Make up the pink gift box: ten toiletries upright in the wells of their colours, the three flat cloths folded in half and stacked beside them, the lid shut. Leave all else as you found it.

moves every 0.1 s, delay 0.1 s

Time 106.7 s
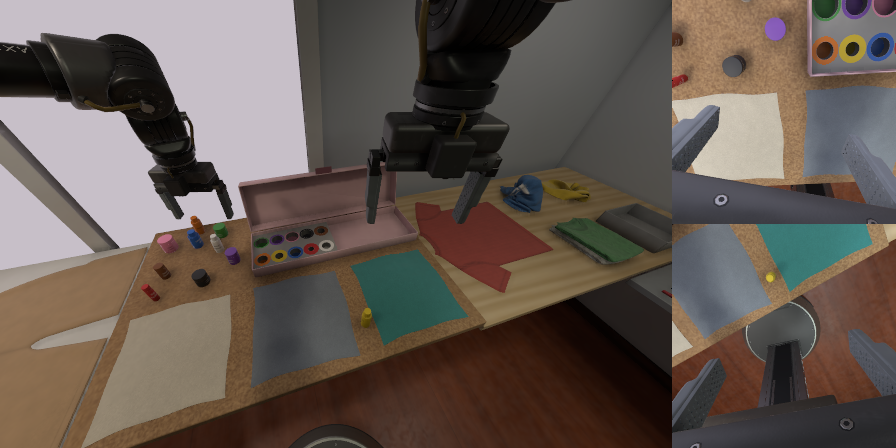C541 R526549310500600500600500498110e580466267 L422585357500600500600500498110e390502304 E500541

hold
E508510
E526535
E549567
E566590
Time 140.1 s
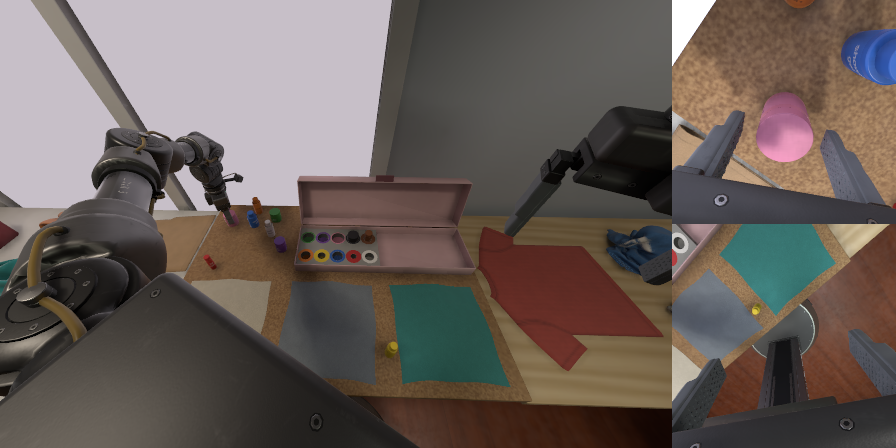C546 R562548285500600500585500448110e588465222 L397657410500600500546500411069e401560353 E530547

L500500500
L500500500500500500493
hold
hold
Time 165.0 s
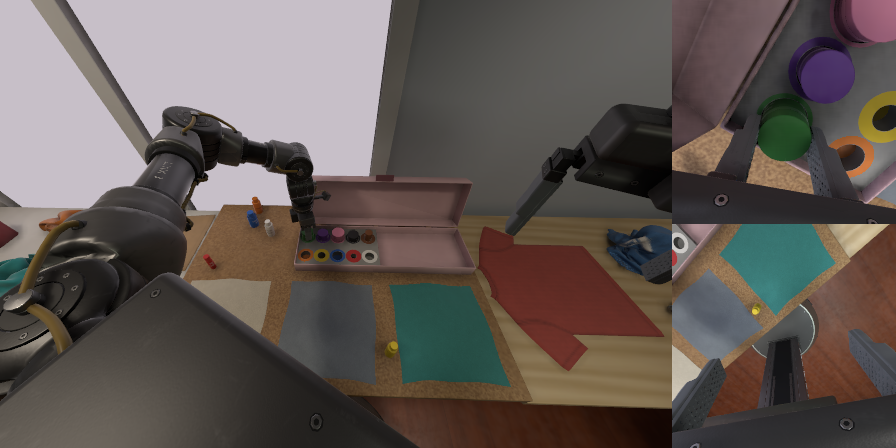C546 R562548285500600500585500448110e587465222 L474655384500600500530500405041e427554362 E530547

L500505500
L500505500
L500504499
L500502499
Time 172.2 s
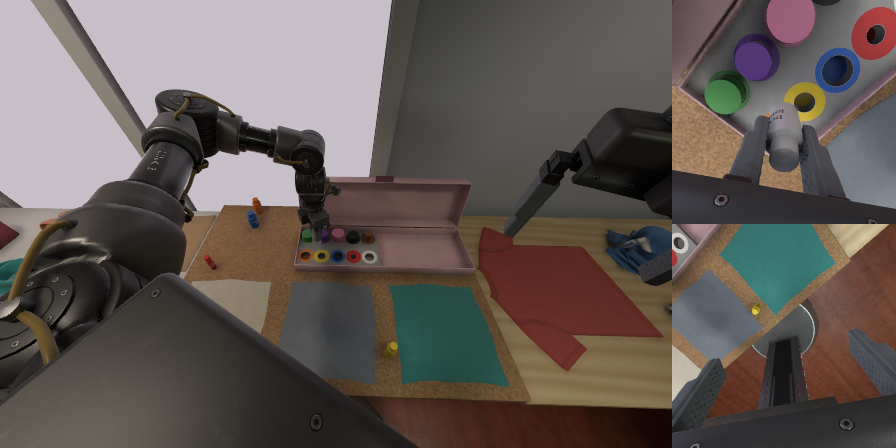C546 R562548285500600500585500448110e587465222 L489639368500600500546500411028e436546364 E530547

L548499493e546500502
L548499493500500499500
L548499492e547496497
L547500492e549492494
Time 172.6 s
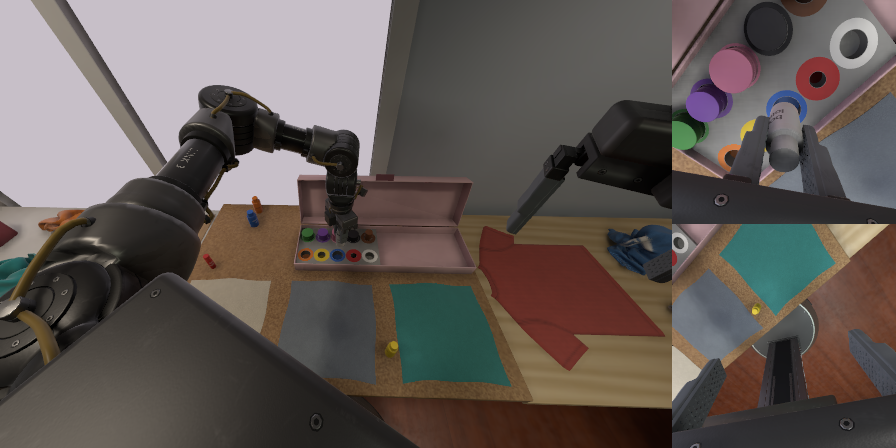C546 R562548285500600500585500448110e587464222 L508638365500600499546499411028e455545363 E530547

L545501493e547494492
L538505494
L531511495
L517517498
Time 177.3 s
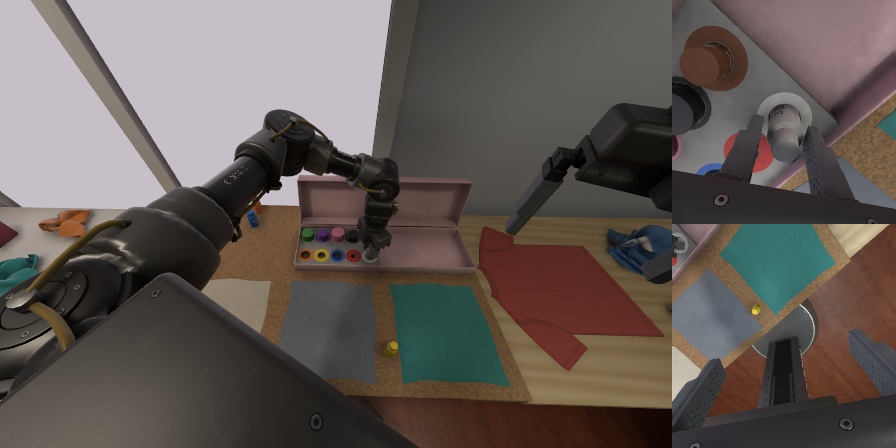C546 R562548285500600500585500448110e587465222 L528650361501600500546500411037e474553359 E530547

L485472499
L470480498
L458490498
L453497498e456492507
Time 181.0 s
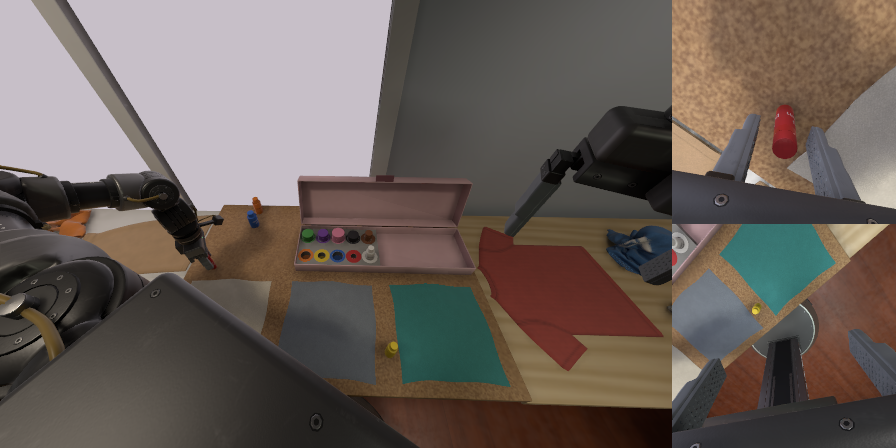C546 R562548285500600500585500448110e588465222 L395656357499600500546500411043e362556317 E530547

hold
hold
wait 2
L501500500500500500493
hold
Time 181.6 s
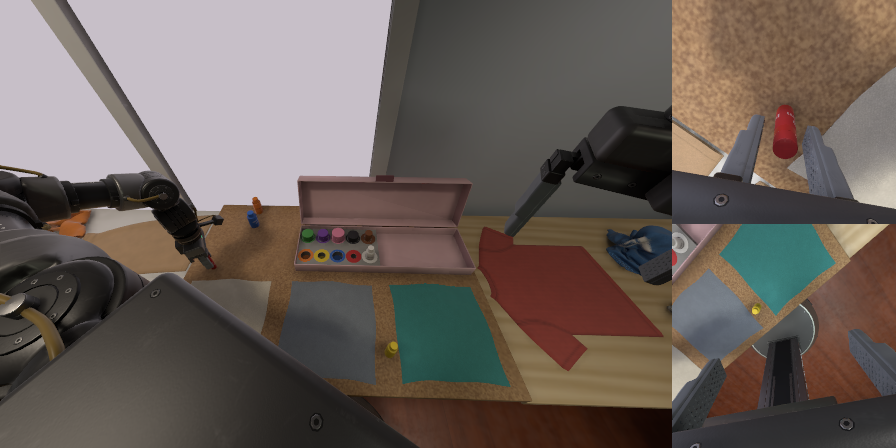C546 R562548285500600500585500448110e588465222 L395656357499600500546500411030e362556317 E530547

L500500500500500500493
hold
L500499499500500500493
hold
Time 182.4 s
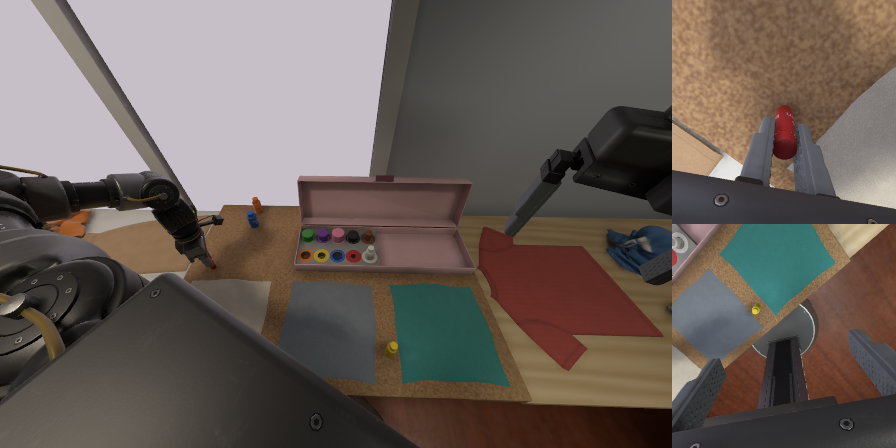C546 R562548285500600500585500448110e588465222 L395656357499600500546500411017e362556317 E530547

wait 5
L501494500
L500486499
L500476499e495503490
L502470499e495502491
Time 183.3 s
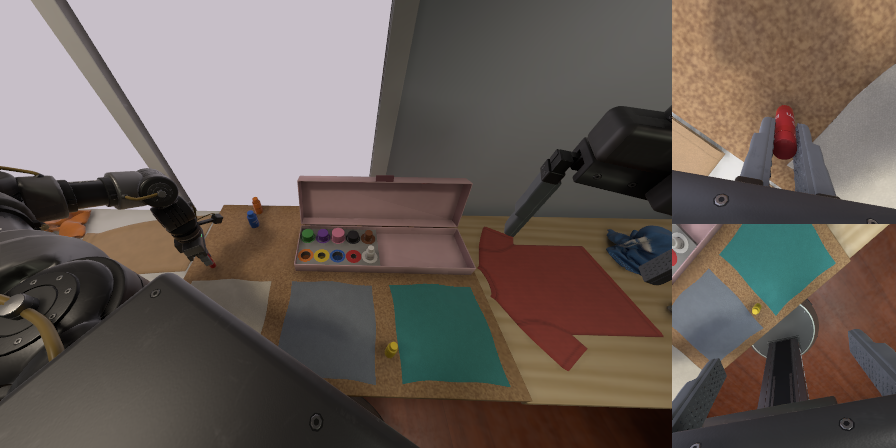C546 R562548285500600500585500448110e588465222 L395653357499600500546500411018e361556314 E530547

L514471500e501498504
L528476501
L541486503
L548495504
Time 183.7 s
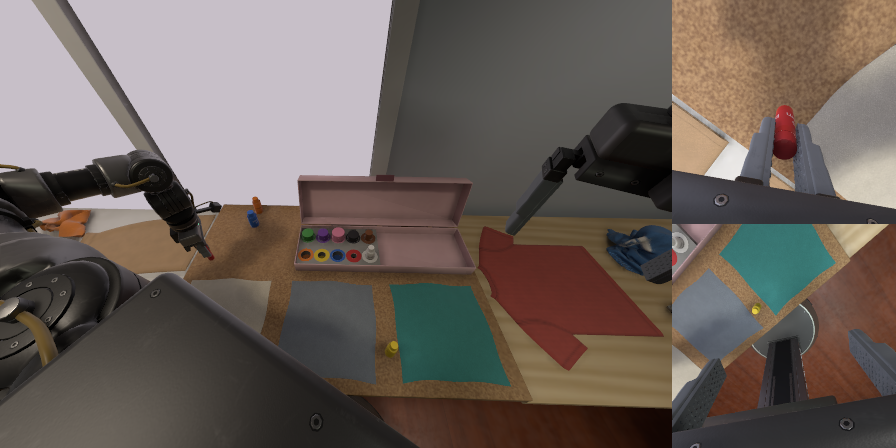C546 R562548286500600500585500448110e588465222 L403641357499600501546501411018e363554319 E530547

L551500503
L550500503
L550500502
L550500502e534494538
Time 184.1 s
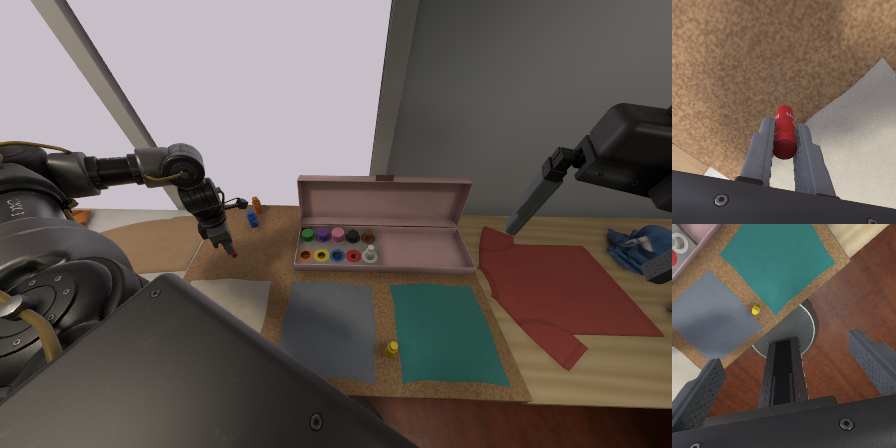C546 R562548285500600500585500448110e587465222 L423641358499600500546501411018e375553334 E530547

Re502498502 L551500503e538493537
L550500503e539494534
L550500503
L550499503
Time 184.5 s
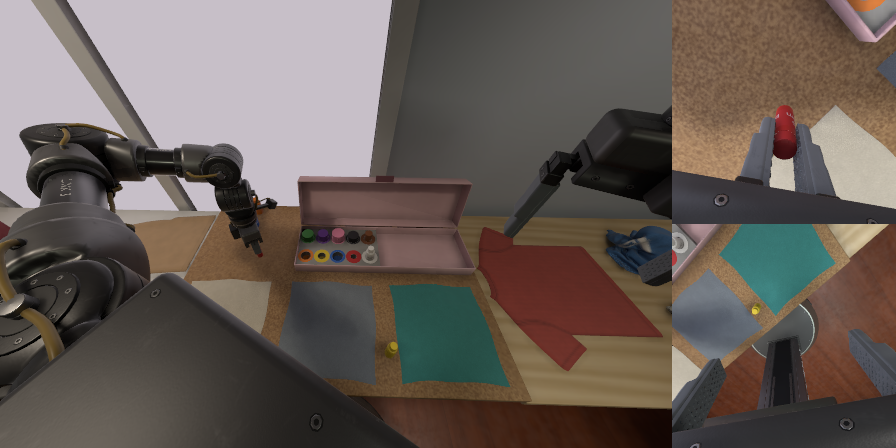C546 R562548285500600500585500448110e587465222 L443641359499600500546501411018e391551348 E530547

L550499503e548494528
L550500503e549495525
Re499500500 L550500503e549496522
L550500503e548497519
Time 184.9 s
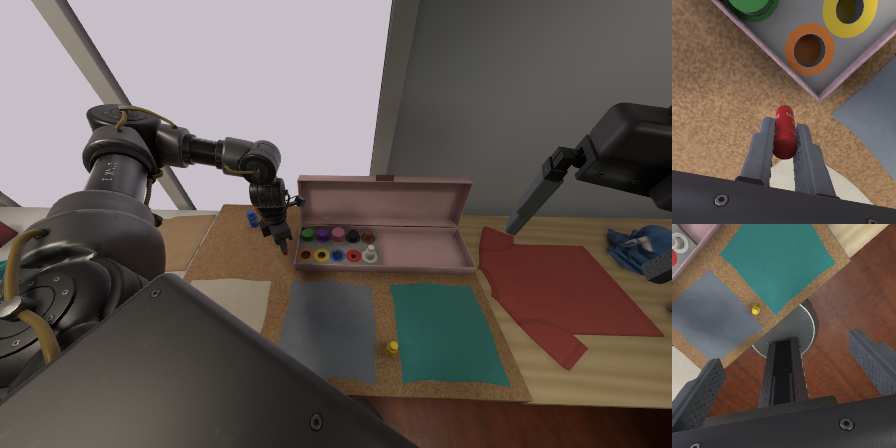C546 R562547285500600500585500448110e587464222 L463640360499600500546501411018e411548358 E530547

L550499503
L550501502
L550500502e551492510
L550500503e552490507
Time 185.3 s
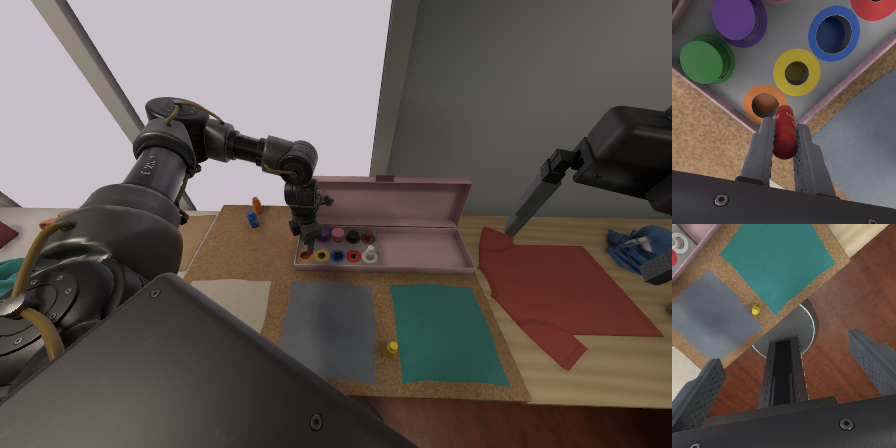C546 R562548285500600500585500448110e587465222 L484642360499600500546500411018e432548363 E530547

L549499503e549494504
L548499502e545499502
L544500503
L538503502
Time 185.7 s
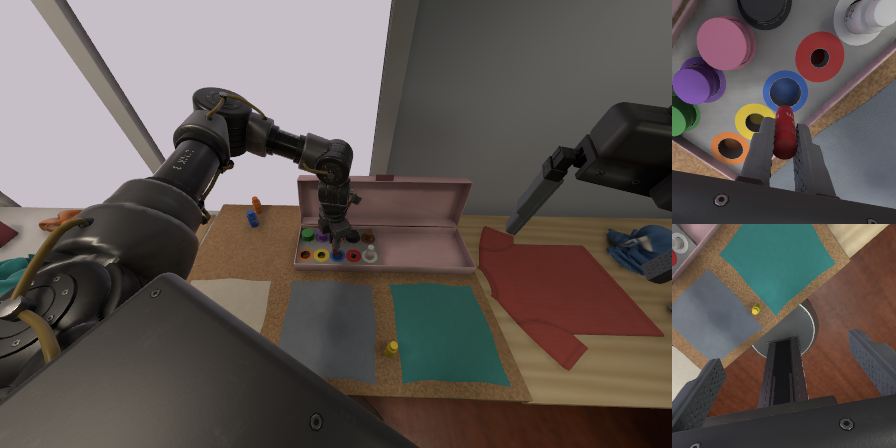C546 R562548285500600500585500448110e587465222 L503641361499600500546500411018e451546364 E530547

L528508502
L518513501
L509514501
L502512500
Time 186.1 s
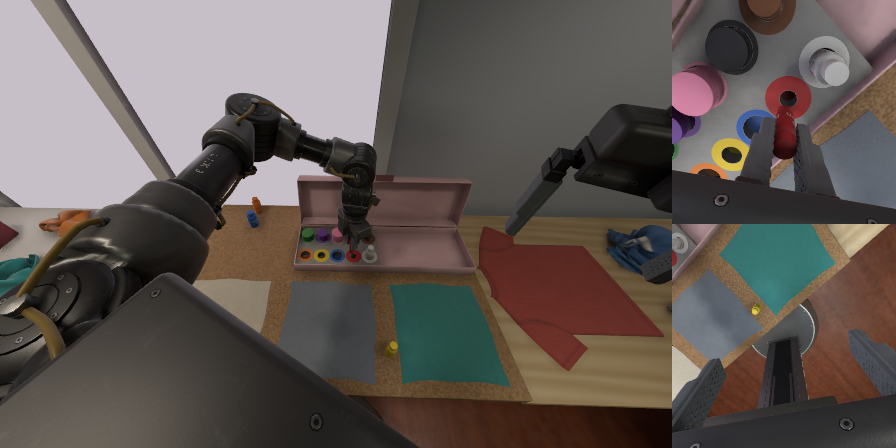C546 R562548285500600500585500448110e587465222 L514645361499600500546500411018e460550363 E530547

L500507500
hold
hold
hold
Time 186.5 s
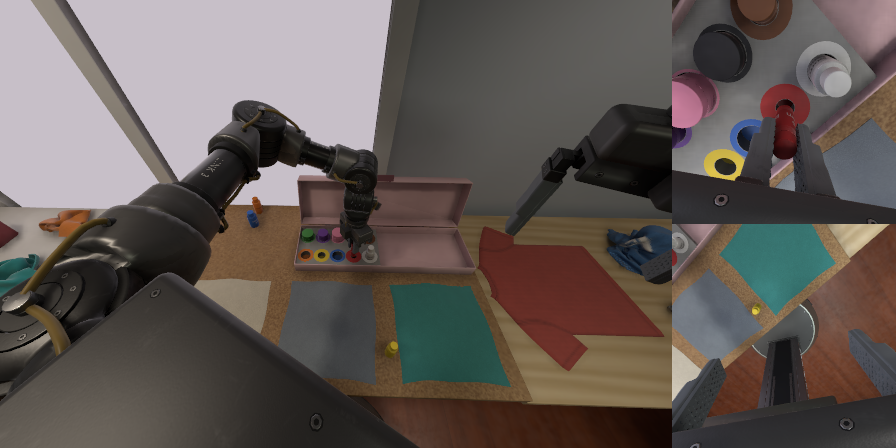C546 R562548285500600500585500448110e587465222 L514648361499600500546500411018e461551363 E530547

L500500500
L501501501
L501502501
L501504500
L500505499
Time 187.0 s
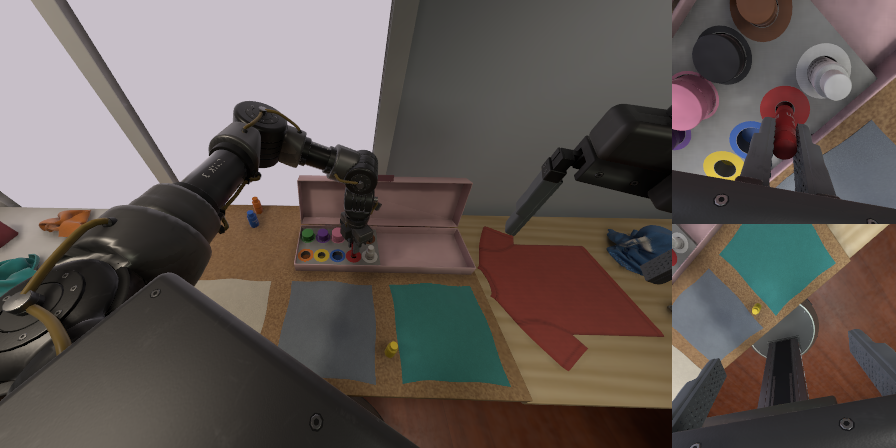C546 R562548285500600500585500448110e587465222 L515649362499600500546500411018e461552363 E530547

L500506499
L500505500
L500505500
L500505500
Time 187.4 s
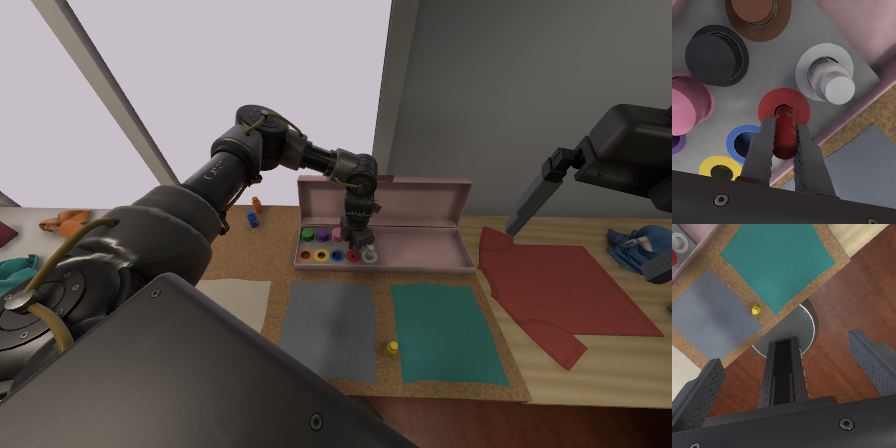C546 R562548285500600500585500448110e587465222 L515651362499600500546500411018e461554363 E530547

L499506500
L499505500
L500505500
L500505500
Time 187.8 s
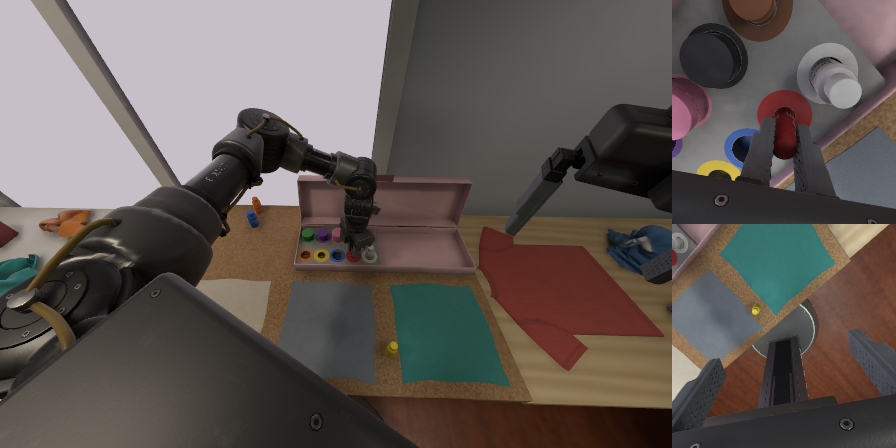C546 R562548285500600500585500448110e587465222 L515653362499600500546500411018e461555362 E530547

L500505500
L500505500
hold
hold
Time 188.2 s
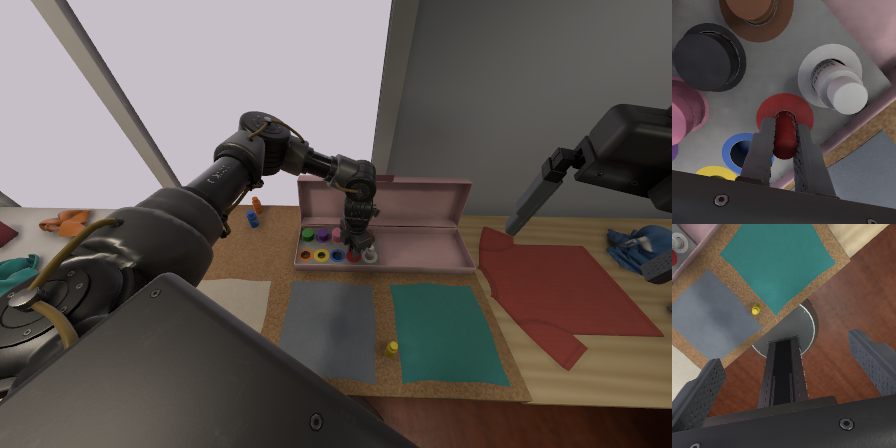C546 R562548285500600500585500448110e587465222 L515655362499600500546500411018e462557362 E530547

L500500500
hold
hold
L500500500500500500510
L500500500500500500508
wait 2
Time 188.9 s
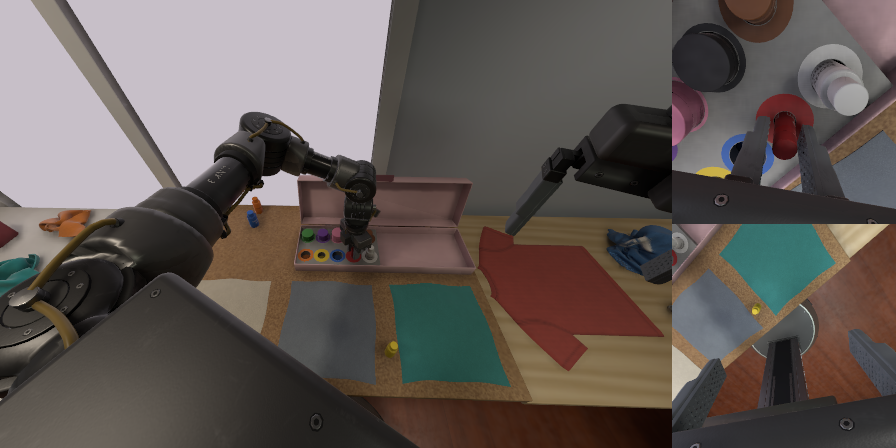C546 R562548285500600500585500448110e587465222 L515655362499600500546500411026e462557362 E530547

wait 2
L500493500
L500486500
L500475500e497481501
L497470500500500500503e494476501
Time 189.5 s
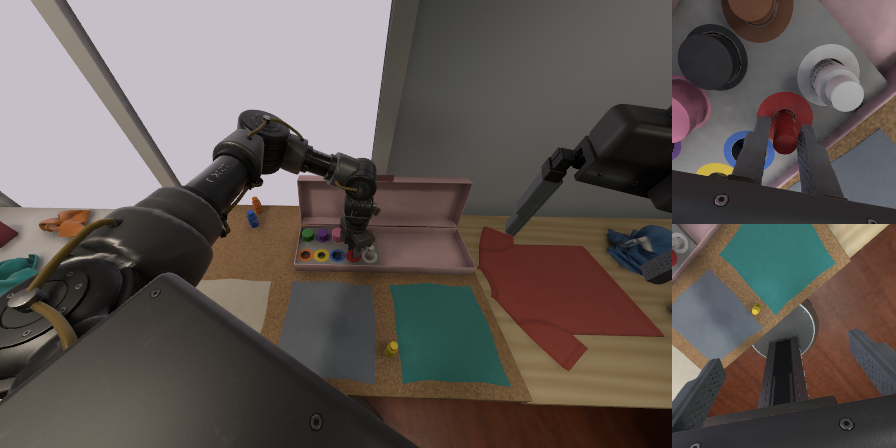C546 R562548285500600500585500448110e587465222 L515651362499600500546500411026e461553363 E530547

L486472502
L472479504
L461487508
L454495509500500500505
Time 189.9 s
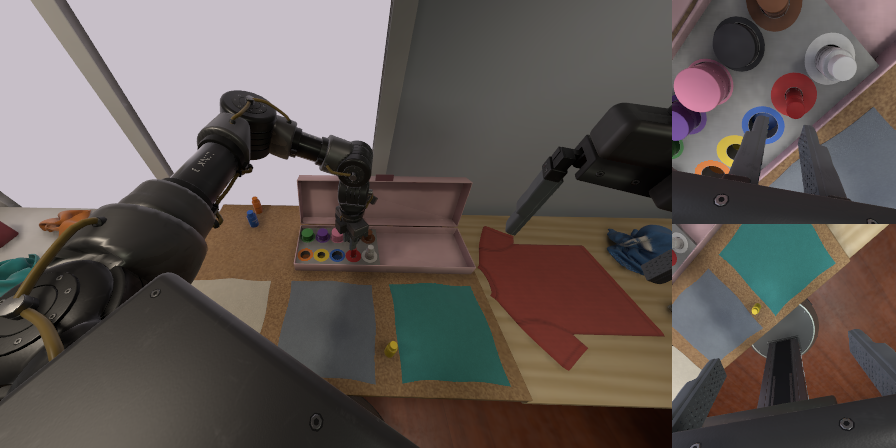C546 R562548286500600500585500448110e587465222 L507641363500600500546501411029e450546364 E530547

L452500509
L452501509500500500503
L453500509e456497494
Re500500500 L452500509500500500503e456497492
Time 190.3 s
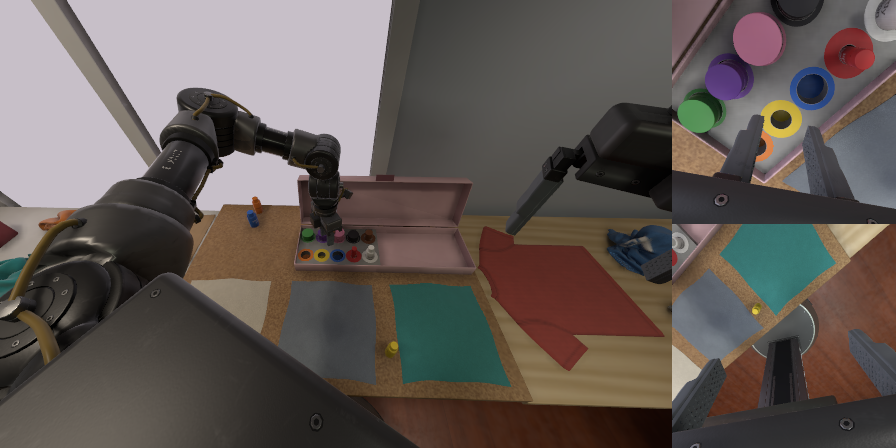C546 R562548285500600500585500448110e587465222 L488640367500600500546500411037e431545363 E530547

L452499511e455499490
L453500513500500500504e460499489
L453501517
L455500520500499500503
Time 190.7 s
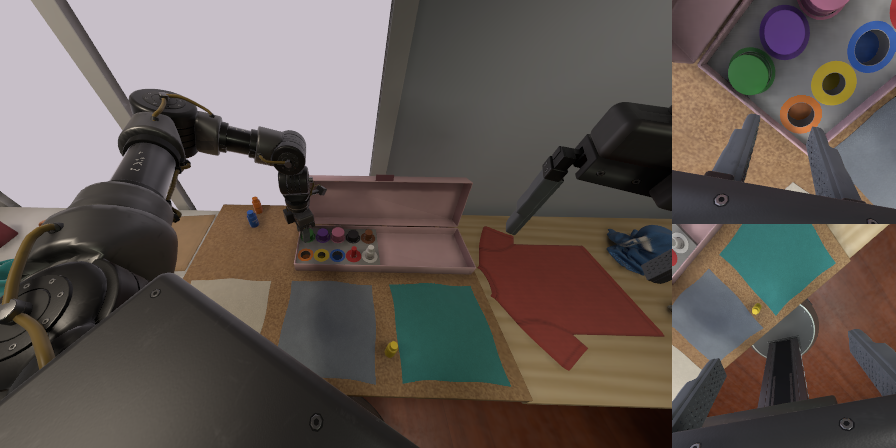C546 R562548285500600500585500448110e588465222 L469641372500600500546500411044e414545359 E530547

L458500523
L459500525500500500503
L459500527
L459500527500500501503
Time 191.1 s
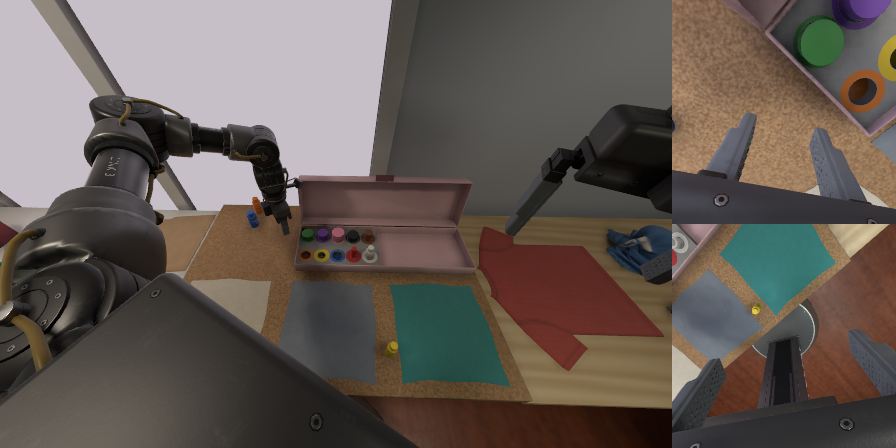C546 R562548285500600500585500448110e588465222 L452641382501600500546500411050e403546354 E530547

L460500528e489497494
L460500528500500500503
L460499528501500500500
L461500527501500500503
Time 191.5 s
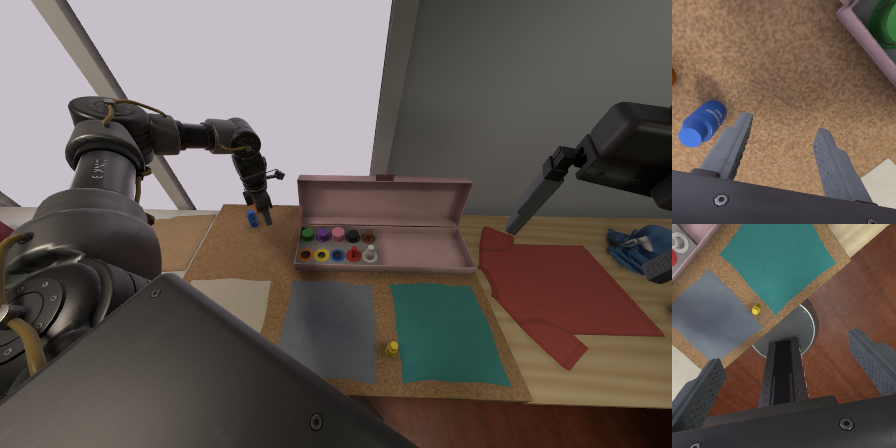C546 R562547285500600500585500448110e587465222 L435640394501600499546499411056e399546352 E530547

L461502527
L464505525
L476517517
L489528508
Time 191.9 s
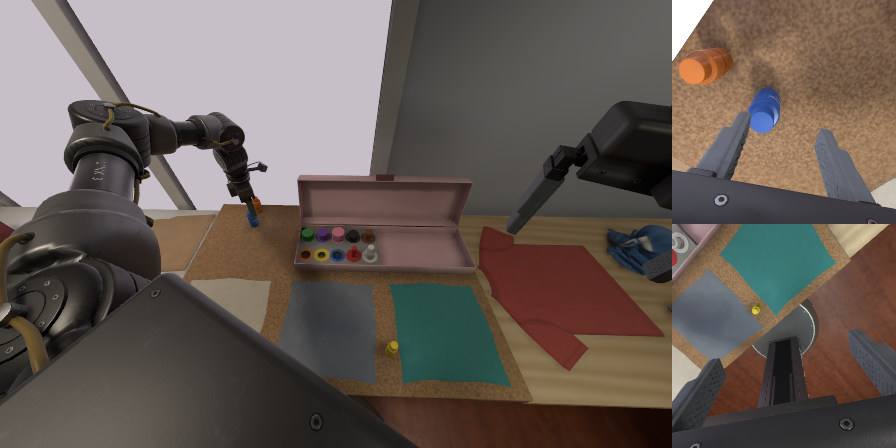C546 R562547285500600500585500448110e587465222 L420642405501600500546499411059e400548353 E530547

L498530502
L500526500
L500519500
L501514499
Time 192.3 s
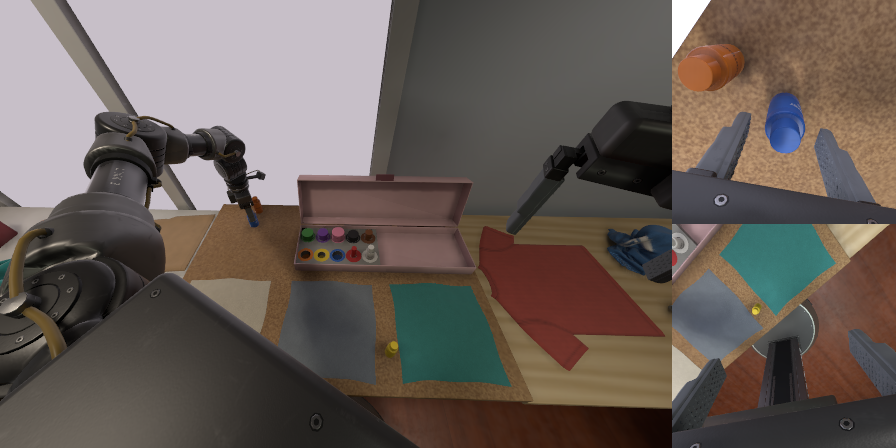C546 R562547285500600500585500448110e587465222 L419653406500600500546500411059e403554354 E530547

L501507500
hold
hold
L500500499500500500493
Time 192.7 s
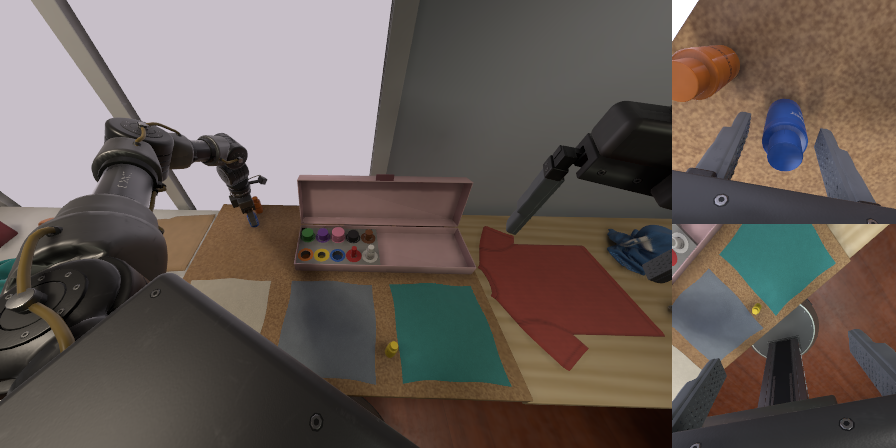C546 R562547285500600500585500448110e587465222 L419656406500600500546500411059e403555355 E530547

hold
hold
L500499500500500500493
hold
L500500500500500500493
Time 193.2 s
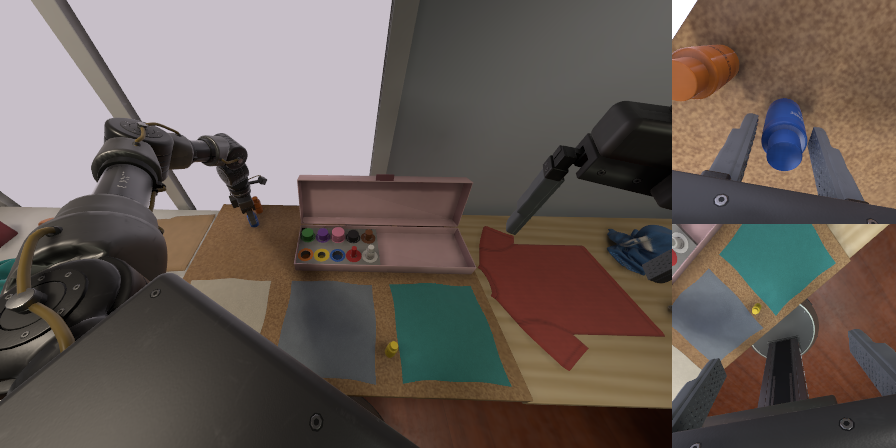C546 R562547285500600500585500448110e587465222 L419656406500600500546500411046e403555355 E530547

L500500500
L500500500500500500493
hold
L500500500500500500493
